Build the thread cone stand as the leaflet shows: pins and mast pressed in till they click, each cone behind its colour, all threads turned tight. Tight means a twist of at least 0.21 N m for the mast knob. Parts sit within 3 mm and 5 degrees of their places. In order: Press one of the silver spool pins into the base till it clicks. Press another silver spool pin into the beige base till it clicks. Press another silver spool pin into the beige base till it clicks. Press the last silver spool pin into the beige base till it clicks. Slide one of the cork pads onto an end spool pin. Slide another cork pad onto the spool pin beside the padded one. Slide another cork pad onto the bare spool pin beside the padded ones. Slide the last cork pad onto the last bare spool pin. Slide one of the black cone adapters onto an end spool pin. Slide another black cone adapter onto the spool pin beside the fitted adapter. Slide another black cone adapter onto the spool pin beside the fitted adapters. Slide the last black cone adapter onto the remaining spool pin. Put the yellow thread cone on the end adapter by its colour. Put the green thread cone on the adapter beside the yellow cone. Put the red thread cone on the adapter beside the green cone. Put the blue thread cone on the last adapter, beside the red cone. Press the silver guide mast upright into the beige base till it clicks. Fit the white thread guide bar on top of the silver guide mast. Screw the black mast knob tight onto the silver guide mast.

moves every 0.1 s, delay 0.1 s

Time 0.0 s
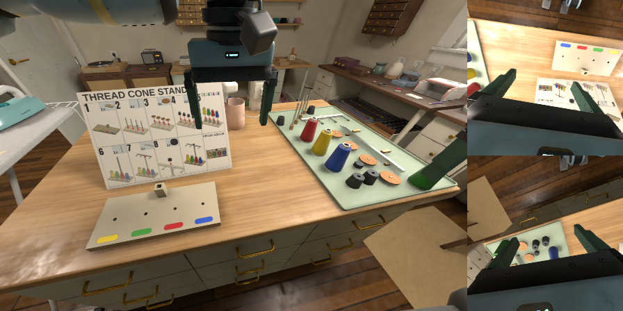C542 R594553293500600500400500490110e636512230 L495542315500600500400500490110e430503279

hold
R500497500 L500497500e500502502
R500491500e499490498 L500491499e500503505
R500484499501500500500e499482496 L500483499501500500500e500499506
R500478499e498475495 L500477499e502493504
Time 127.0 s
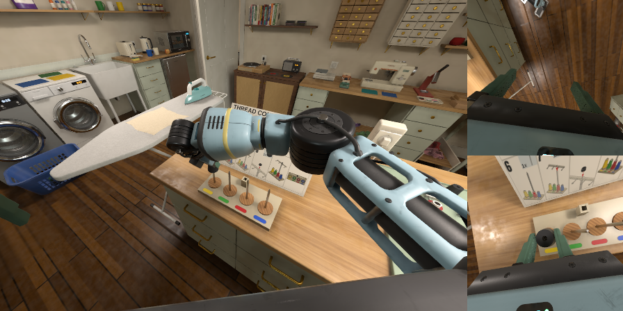C542 R478611357523587543586502449035e536548307 L392570273500600500414500448110e352546216

R499540500500500501500
R499530500
R500519500
R500511500500500500519
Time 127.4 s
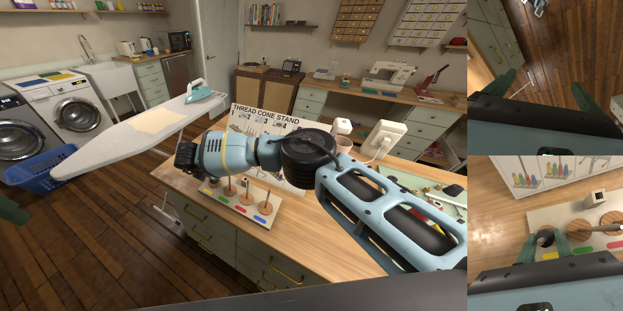C542 R478627357523587543586503449035e533558306 L392570273500600500414500448110e352546216

R500505500
hold
hold
hold
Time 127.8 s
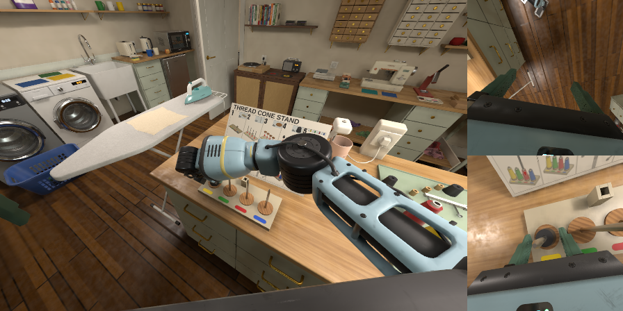C542 R478631357523587543586503449054e533560306 L392570273500600500414500448110e352546216

hold
R500495500
R500488501500500500504
R500475501
R501463500
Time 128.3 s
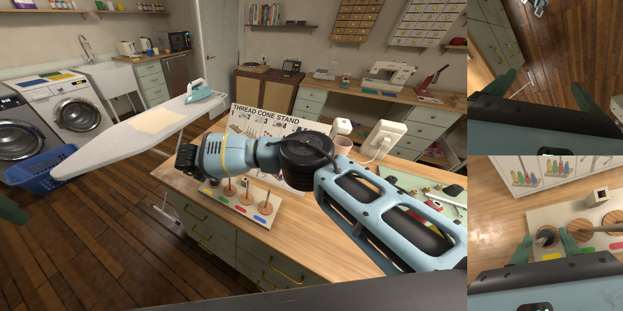C542 R478627357523587543586503449058e533558306 L392570273500600500414500448110e352546216

R506454500
R513451501
R524454501
R534460501
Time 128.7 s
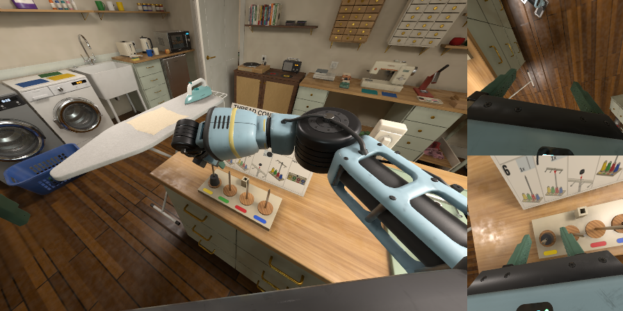C542 R482606357523587543586503449058e539547308 L392570273500600500414500448110e352546216

R543469502500500499500
R548477501e547480501
R552485501e550484499
R554490501
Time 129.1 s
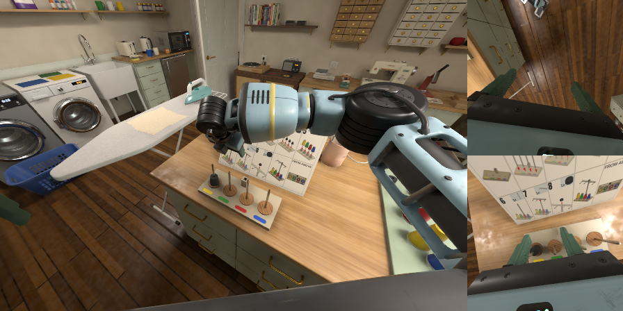C542 R501594358523587544586503449058e558537310 L392570273500600500414500448110e352546216

R555495501
R554493501
R554495501
R554495501
